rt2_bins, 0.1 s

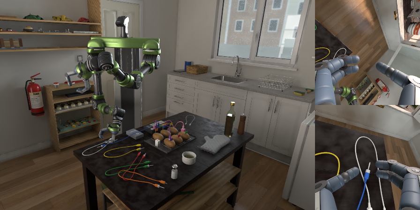R 465 -107 814, 38 -65 -65, -61 -71 35, 34, tips 0 -26 129, 12 25 131, -12 25 131. L 717 -169 1260, -3 -54 -84, 4 -84 54, 34, tips 0 26 129, 12 -25 130, -12 -25 130. Base. Camera 1802 280 1549, -95 0 -32, -1 100 2

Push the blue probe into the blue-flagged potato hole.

0 126 127 123 128 128 128 197 128 131 128 128 124 128 128 124 128 128 128 128 128 128 128 186 128 128 128 128 128 128 128 128 128 128 128 128
